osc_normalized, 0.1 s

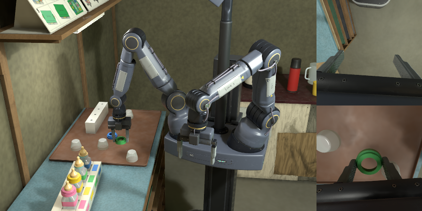R 118 -472 80, 0 0 -100, -32 95 0, 57. L 446 15 279, 0 0 -100, 0 100 0, 110. Base. Camera 1516 303 988, -84 -34 -41, -37 93 -1

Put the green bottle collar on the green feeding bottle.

[0.092, -0.009, 0.057, -0.001, 0.001, 0.112, 0.17, 0.000, 0.000, 0.000, 0.000, 0.000, 0.000, -1.00, 0.000, 0.000, 0.000]
